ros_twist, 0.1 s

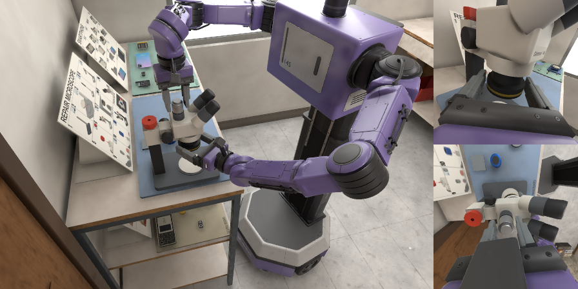R 520 -59 1123, 0 0 -100, -99 12 0, 43. L 496 -53 969, 42 -91 0, -91 -42 0, 82. Base. Camera 739 575 1607, -34 -63 -70, -88 48 0

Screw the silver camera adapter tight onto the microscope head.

right_twist: {linear: {x: 0.000, y: 0.000, z: 0.000}, angular: {x: 0.00, y: 0.00, z: 0.00}}
right_gripper: {position: 0.023}
left_twist: {linear: {x: 0.000, y: 0.000, z: 0.000}, angular: {x: 0.00, y: 0.00, z: 0.00}}
left_gripper: {position: 0.082}
cmd_vel: {linear: {x: 0.000, y: 0.000}, angular: {z: 0.00}}
